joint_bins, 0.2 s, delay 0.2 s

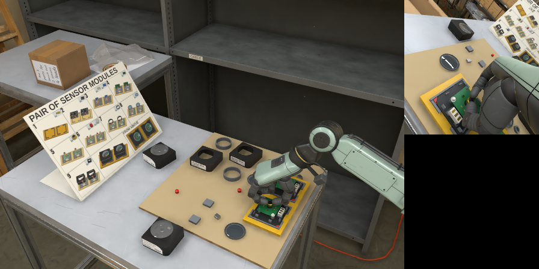R joints 19 -4 111 17 -75 -28, 525 -75 44, -1 0 -100, 99 16 -1, 2, tips 21 40 129, 24 69 131, 8 53 78, -14 49 70. Torso joints 832. Base. Camera 416 696 829, 30 -76 -58, -94 -34 -3

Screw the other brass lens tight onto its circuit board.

112 126 131 91 128 188 0 128 128 128 128 128 128 128 128 128 128 129 127 128 128 128 128
